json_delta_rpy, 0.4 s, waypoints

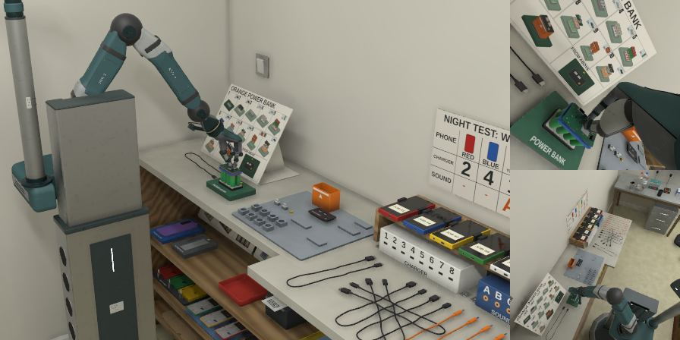R -56 -503 104, -19 -2 -98, 1 -100 2, 0, tips 15 37 125, 17 55 126, 6 45 65. Base. Camera -1896 616 960, 77 -51 -38, -55 -84 0

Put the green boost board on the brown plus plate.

{"arm": {"position": {"x": 0.0, "y": 0.0, "z": 0.1}, "rotation": {"roll": 0.0, "pitch": -0.1, "yaw": 0.1}, "grip": 0.07, "thumb": {"thumb_x": -0.6, "thumb_y": -6.1, "thumb_z": 0.1}, "index": {"index_x": -0.8, "index_y": 7.1, "index_z": 0.1}, "middle": {"middle_x": 0.0, "middle_y": 0.0, "middle_z": 1.1}}, "base": {"forward": 0.2, "left": 0.0, "turn_left": 0.0}}
